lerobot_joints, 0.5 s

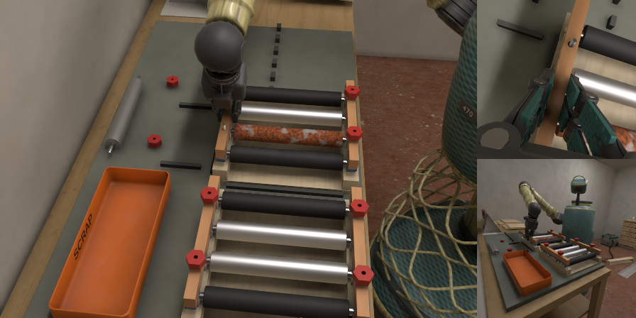R joints 131 26 47 103 -59 -89 -9, 687 -167 101, -19 -38 -91, -90 44 0, 18. Torso joints 432. Base. Camera 977 692 814, -25 -68 -69, -94 34 0
{"j1.pos": 131.3, "j2.pos": 25.6, "j3.pos": 46.7, "j4.pos": 102.5, "j5.pos": -59.2, "j6.pos": -89.1, "j7.pos": -8.5, "grip.pos": 16, "t1.pos": 432.2, "forward.pos": 0.0, "left.pos": 0.0, "turn_left.pos": 0.0}

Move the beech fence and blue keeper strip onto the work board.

{"j1.pos": 132.9, "j2.pos": 25.9, "j3.pos": 47.5, "j4.pos": 101.8, "j5.pos": -58.1, "j6.pos": -91.2, "j7.pos": -9.5, "grip.pos": 0, "t1.pos": 433.4, "forward.pos": 0.2, "left.pos": 0.0, "turn_left.pos": 0.0}
